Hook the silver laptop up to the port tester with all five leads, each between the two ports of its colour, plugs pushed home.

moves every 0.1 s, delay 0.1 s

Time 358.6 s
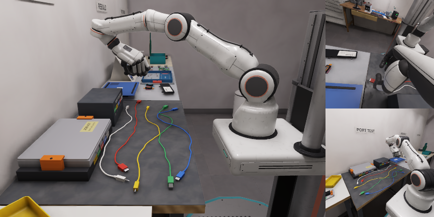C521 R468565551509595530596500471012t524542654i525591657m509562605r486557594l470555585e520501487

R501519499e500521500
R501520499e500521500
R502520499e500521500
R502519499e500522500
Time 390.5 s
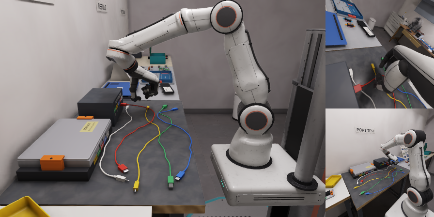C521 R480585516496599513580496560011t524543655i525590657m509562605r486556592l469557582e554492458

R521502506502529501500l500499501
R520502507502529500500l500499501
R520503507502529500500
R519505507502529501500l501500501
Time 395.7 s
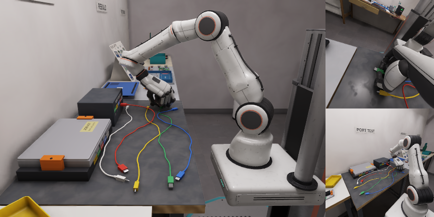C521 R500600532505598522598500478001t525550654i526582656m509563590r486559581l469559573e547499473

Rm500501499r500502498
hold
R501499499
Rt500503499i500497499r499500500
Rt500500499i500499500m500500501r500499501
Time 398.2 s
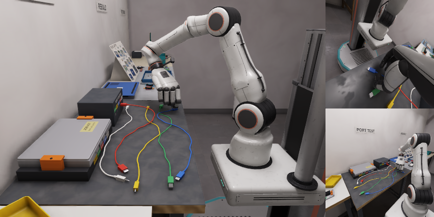C521 R512595520505600503550500413011t525544654i525590657m509562605r486557593l470555585e557496477

R501500500
hold
hold
R502502501
R504505503500499500500
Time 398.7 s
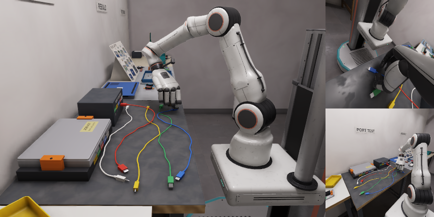C521 R512596520504600502550500413011t525544654i525590657m509562605r486557593l470555585e557496478

R506508504
R506509504501499500500
R504509502
R502508500
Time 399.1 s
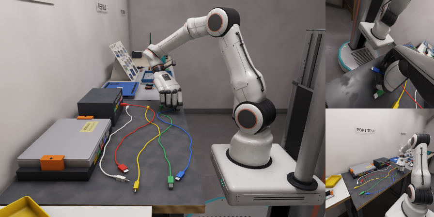C521 R514599522505600503551500414011t525544654i525590657m509562605r486557593l470555585e557496479

R501506500
R501505501
R501505501t500501500
Rt500504499i500497500m500500497r500500497l500501497
Rt501506498i501495499m500500495r500500496l501500496
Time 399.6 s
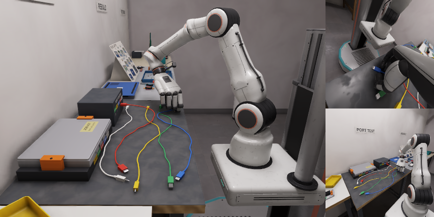C521 R514601522505600503551500414010t524544654i525589655m509562605r486557593l470555585e557497479

Rr500500496l501501496
Rt501505499i501495499m500500495r500500496l501501496
R500503501t500508498i501492498m500500496r500500496
Rt500508498i501491498m500500496r500501496l500501497
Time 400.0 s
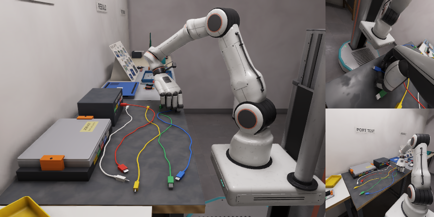C521 R514602522505600503551500414003t525550652i526586653m509562600r486557589l470557580e557497479

R500503500t500508497i501491498m500500496r500501496l500501497
Rt501508497m500500496r499501496l500501497
Rt501509497i501491498m500500496r499501496l500501497
R499502500m500501496l500501497
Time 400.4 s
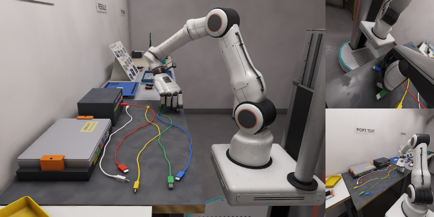C521 R514602522505600503551500414000t525552652i526584653m509562594r486558583l470558576e557497479

R499497499i502490497r500502498
R498491498
R494484495500496500500t501511496i502489496m500501499r500502499
R489479493500490500500
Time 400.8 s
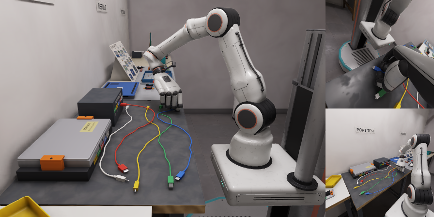C521 R514601522505600503551500414000t525552653i526583655m509563590r486559581l469559573e557496479

R486481492501481500500
R484485491501473499500
R483489490500470499500
R482491491500470499500
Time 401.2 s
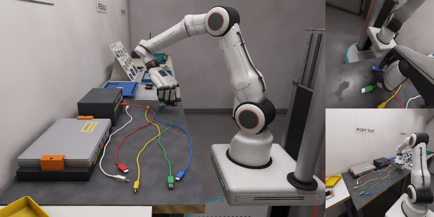C521 R508592519503600505572501431000t525552654i526583655m509564589r486560580l469559573e555495474

R482492491501471499500
R482493491501471499500
R482493490500470499500
R483494491500470499500
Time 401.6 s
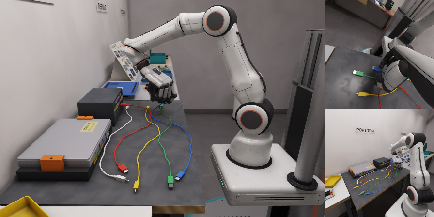C521 R500589515502600506595500469000t525552654i526583655m509564589r486560580l469559573e552495468

R483495491501471500500
R482496491501471500500
R482496491501470500500
R482497492501470500500
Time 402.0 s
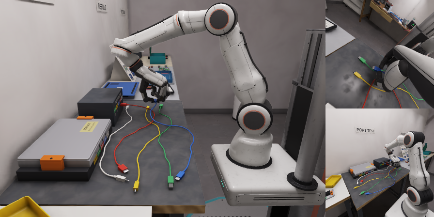C521 R492587511500600506599499514000t525552654i526583655m509564589r486560580l469559573e553494462

R482497492501471500500
R482498492500471500500
R482498492500471500500
R481499492501471500500
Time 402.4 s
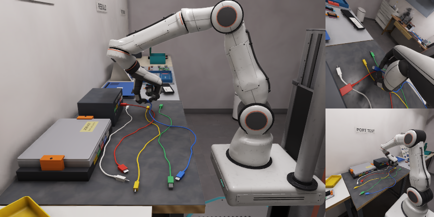C521 R484586508498600506583498556000t525552654i526583655m509564589r486560580l469559573e556492457

R481500493501470501500
R481501493500470501500
R482502493500471501500
R481504494500472501500
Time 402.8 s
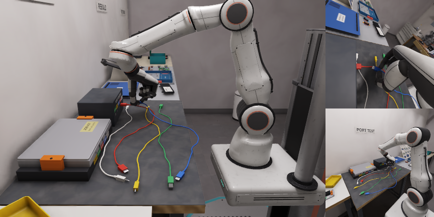C521 R475587504497600505550497586000t525552654i526583655m509564589r486560580l469559573e561490453

R482507494500477501500
R484509495500484501500
R489508498500492501500
R494506500
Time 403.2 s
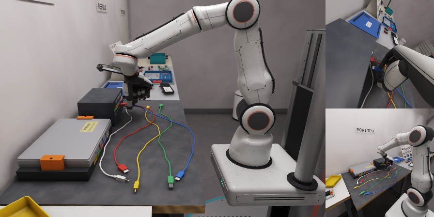C521 R467589501496600504517497598000t525552654i526583655m509564589r486560580l469559573e564489452

hold
hold
hold
hold
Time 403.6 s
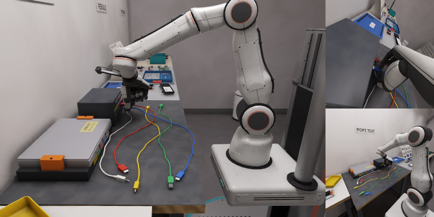C521 R465591501495600504515497599000t525552654i526583655m509564589r486560580l469559573e563489452

hold
R501500501
hold
hold
Rt501512495i502488495r499501499
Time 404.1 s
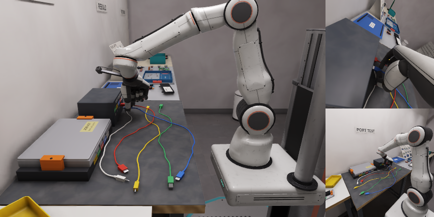C521 R465591501495600504516497599000t525552654i526583656m509564589r486561580l469559573e563489452

hold
Rt502515493i503486493
R499499500500500499500t503521489i504480489
R497498500500500498500t503522489i504479488
R495497499500500496500
R493497499500500495500
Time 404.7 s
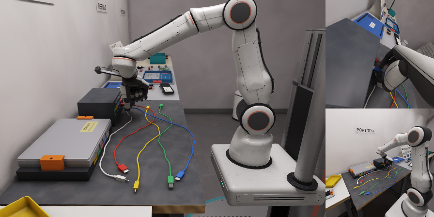C521 R465591501496600504516497599000t525552654i526583656m509564589r485561580l469559573e562489452

R494498500499500495500
R496499500499500496500
hold
hold
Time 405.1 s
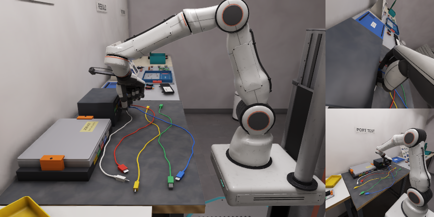C521 R462590501503600503516497599000t525552654i526583656m509564589r485561580l469559573e557491453

R501499500
hold
hold
R499499500
R498499500500499500500
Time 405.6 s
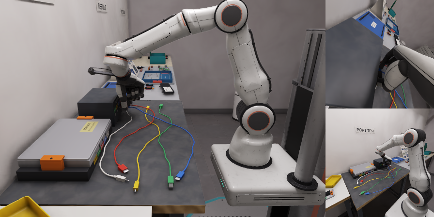C521 R462590501504600503516497599000t525552654i526583656m509564589r485561580l469559573e556491453

hold
R499499500
R499499501
hold
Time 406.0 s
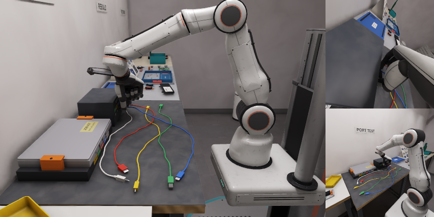C521 R461590501504600503515497599000t525552654i526583656m509564589r485561580l469559573e556491453

R500500500
R499499499
R499499499501501500500
R499499500502501500500
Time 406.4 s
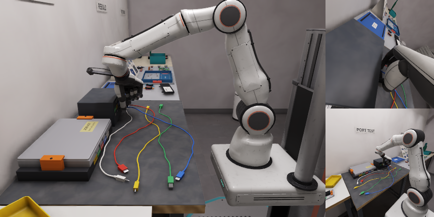C521 R461590501504600503515496599000t525552654i526583656m509564589r485561580l469559573e555492453

R498500500
R498500500501500499500
hold
R498499499
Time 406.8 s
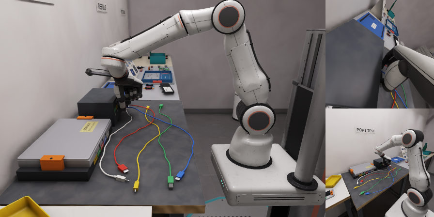C521 R460590501505600505516494599000t524552654i525583656m509564589r485561580l469559573e554492453

hold
R497500499501500500500
hold
R496500499
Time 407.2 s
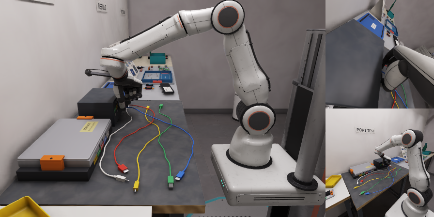C521 R460590501505600506516494598000t525552654i525583656m509564589r485561580l469559573e553492453

R496500499
R496500499501500499500
R495500499
hold
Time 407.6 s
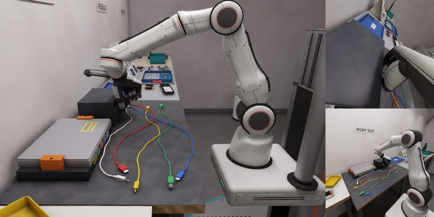C521 R460591501505600506517493598000t524553654i525583656m509564589r485561580l469559573e552493453

hold
hold
hold
hold
hold
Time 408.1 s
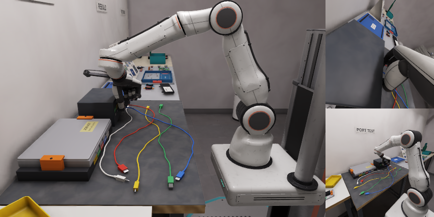C521 R459591501505600507517493598000t524553654i525583656m509564589r485561580l469559573e552493453

R496500499501498500500
R495501499503496501500
R495501499504496501500
R495500499503496500500
